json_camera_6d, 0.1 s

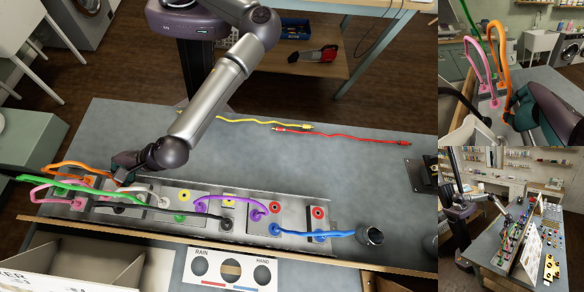R -279 106 572, -38 75 54, -77 -59 26, 2, tips 17 36 124, 18 60 125, 7 45 62, -10 43 56, -22 42 51. Base. Camera 1506, 1 -42 -91
{"arm": {"position": [-0.279, 0.106, 0.572], "rotation": [-0.513, 0.317, -0.798, -0.767, -0.586, 0.261], "gripper": 0.002, "thumb": [0.017, 0.036, 0.124], "index": [0.018, 0.060, 0.125], "middle": [0.007, 0.045, 0.062], "ring": [-0.010, 0.043, 0.056], "little": [-0.022, 0.042, 0.051]}, "base": [0.000, 0.000, 0.000]}

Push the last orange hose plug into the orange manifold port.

{"arm": {"position": [-0.279, 0.107, 0.577], "rotation": [-0.514, 0.317, -0.797, -0.767, -0.585, 0.262], "gripper": 0.000, "thumb": [0.020, 0.059, 0.114], "index": [0.020, 0.035, 0.114], "middle": [0.007, 0.045, 0.062], "ring": [-0.010, 0.043, 0.056], "little": [-0.021, 0.041, 0.051]}, "base": [0.000, 0.000, 0.000]}
